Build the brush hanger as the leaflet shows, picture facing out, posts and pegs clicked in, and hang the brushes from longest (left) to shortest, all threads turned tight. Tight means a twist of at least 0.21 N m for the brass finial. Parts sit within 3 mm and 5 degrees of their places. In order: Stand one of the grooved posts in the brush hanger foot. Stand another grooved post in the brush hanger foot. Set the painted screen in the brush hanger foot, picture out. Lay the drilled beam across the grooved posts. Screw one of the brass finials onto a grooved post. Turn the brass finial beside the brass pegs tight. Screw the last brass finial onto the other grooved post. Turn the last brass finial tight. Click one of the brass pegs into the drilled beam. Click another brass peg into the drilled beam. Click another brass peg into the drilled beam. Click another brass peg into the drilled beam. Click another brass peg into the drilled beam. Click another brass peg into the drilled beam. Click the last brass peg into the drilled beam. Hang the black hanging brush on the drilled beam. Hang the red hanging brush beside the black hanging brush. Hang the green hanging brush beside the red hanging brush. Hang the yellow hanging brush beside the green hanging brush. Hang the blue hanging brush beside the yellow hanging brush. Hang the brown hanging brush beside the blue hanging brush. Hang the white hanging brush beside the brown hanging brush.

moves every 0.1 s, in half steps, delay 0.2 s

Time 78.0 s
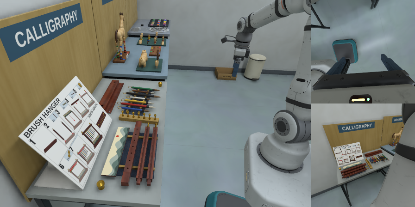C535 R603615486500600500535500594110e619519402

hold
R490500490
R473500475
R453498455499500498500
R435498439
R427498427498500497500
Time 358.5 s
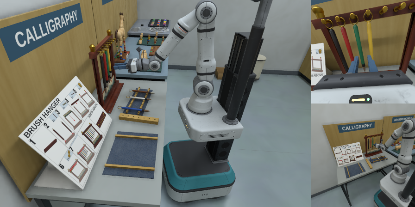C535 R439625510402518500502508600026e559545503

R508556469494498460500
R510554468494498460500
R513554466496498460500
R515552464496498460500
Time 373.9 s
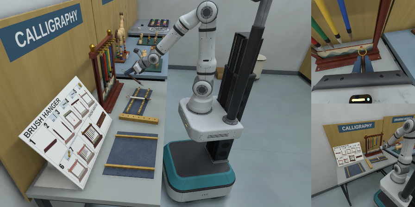C535 R449641535417551521521495598010e561545504

R483438506506494540500
R487438506504494540500
R489434506504494542500
R491434505504494542500
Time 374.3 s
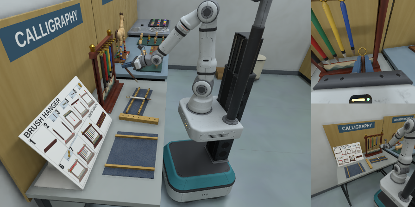C535 R446627537404523518518498598010e561545505

R495434505504492540500
R497436505504492540500
R496434503504492540500
R496434501504492542500
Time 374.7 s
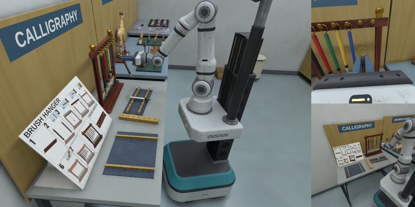C535 R445616538401499513513500599010e558545507

R492436501503492538500
R482442502503494534500
R472454502504496526500
R466472503502496516500
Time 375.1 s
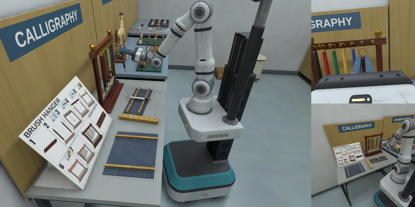C535 R442602538405471508508500600010e552546509

R472488502
hold
hold
hold
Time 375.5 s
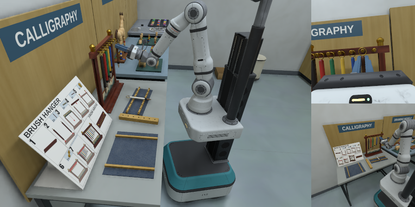C535 R438599538406466506506500600010e547547511

hold
R488500502
R476500503500500502500
R466502503
R464504503
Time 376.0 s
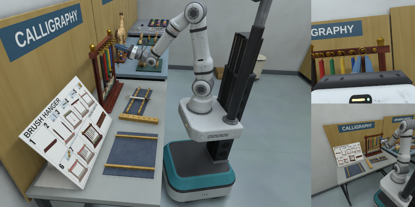C535 R436599539406466506506500600010e546548512

R474506502
R484510502
R496508501
hold
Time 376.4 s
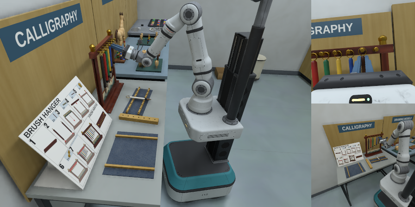C535 R430601539406465506507500600010e541550513

hold
hold
R500502500500500498516
hold
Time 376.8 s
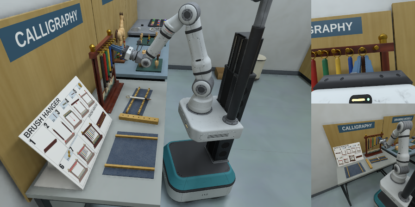C535 R430601539406465506507500600010e540550513

R500502500
hold
hold
hold
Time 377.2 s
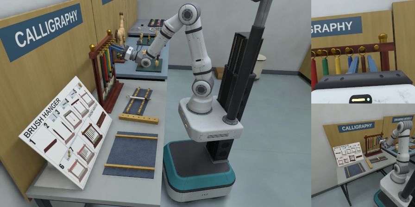C535 R430601539406466506507500600026e541550513

R508502499
R520506499
R534514497500500498500
R544524494499502492500
R543538488498502482500
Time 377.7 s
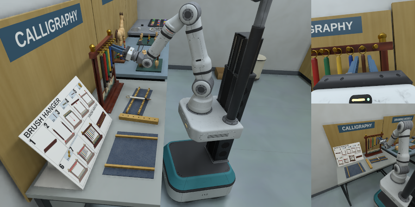C535 R434603539406466506506500600026e542549513

R532550483496502470500
R522558483495502462500
R515562480494504460500
R513562478494504458500
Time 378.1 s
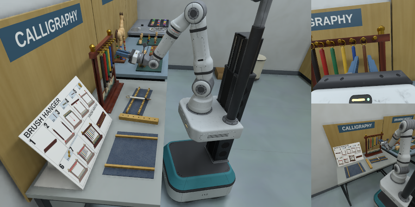C535 R441613535401487509508501600026e550547510

R511562476494502458500
R515560476494502458500
R517564475494502458500
R521564475494502456500
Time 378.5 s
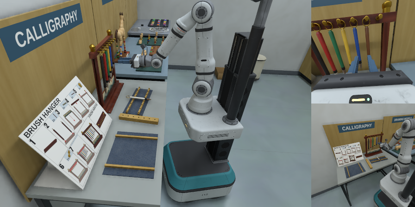C535 R444626531402515511511502599026e557545506

R523562475494502458500
R526560472494502458500
R528562470494500458500
R530560472494502458500
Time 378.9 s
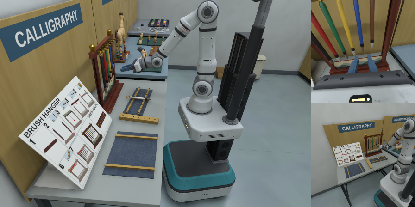C535 R448638525410543511513503599026e562545504

R533560473494502458500
R534558471494502456500
R538556470494500456500
R540554468494500458500
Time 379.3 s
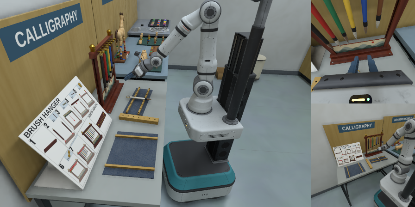C535 R455650520427567510515502599026e563545503

R540552470494502458500
R540552468494502458500
R542550466494502458500
R540544468495502462500
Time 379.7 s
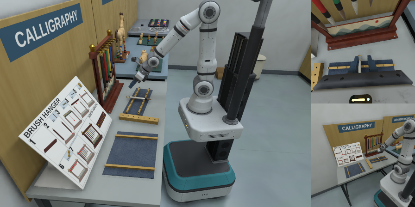C535 R463661514449586508517501599026e560545503

R533534475496502468500
R524522485497500478500
R513510492
hold
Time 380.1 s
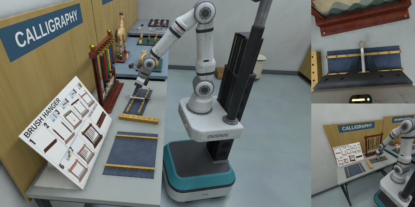C535 R469667510466594506518500598026e555546502

hold
hold
R500510500
R500522500
R500532500500500502500
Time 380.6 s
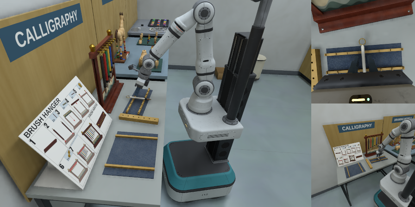C535 R470668509467594506518500598026e554546502

R500534500
R502530500
R502524500
hold
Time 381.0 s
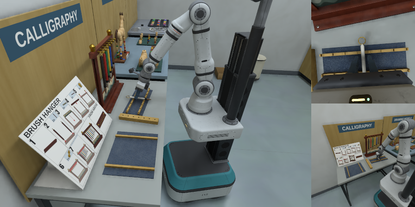C535 R470675509466594506518500598026e548547503

R500504500
hold
hold
R500500500500500500474
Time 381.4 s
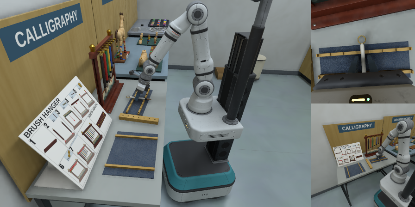C535 R470676509466594506518500598026e547547503

hold
hold
hold
hold
hold
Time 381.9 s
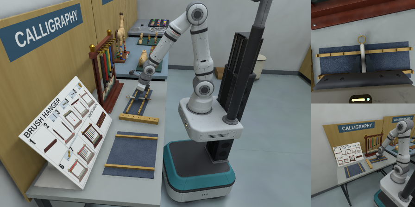C535 R470676509466594506518500598010e547547503

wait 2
R500492500
R500478502
R493462509503500504500
R483450521505496507500
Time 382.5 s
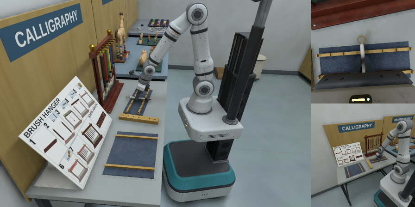C535 R470674509466594506518500598010e548547503

R469450537508492515500
R455458555513490522500
R447468568516488530500
R442472575519486532500
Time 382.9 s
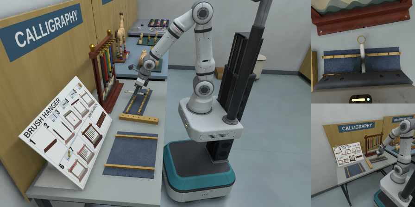C535 R464665516457590509514496599010e554546503

R446472576519484534500
R448472578519484534500
R456472577517486534500
R464476574515486534500
